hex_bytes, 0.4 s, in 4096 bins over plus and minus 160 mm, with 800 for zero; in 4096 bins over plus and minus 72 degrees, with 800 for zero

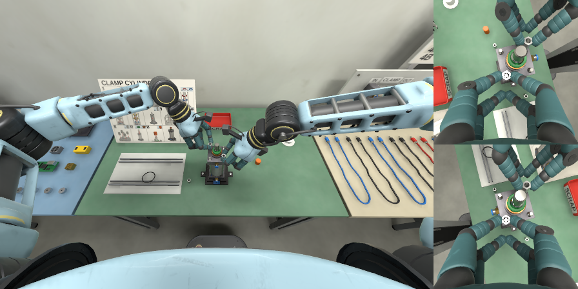R 42 428 250, -44 89 11, 25 0 97, 9, tips 19 -12 130, 19 13 131, -19 7 129, -19 -6 129. L -41 429 309, 43 90 -11, -25 0 -97, 9, tips 18 14 130, 19 -12 131, -19 -7 129, -19 6 129. Base. Head 0 54. Camera 622, 0 81 58, 100 0 0

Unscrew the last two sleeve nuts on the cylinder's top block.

800800800800800800CA280079880780085A7FA80089281A80076D81A8038067FF800800800D677FF8388058007B380780079E80D80086280E800800800800800
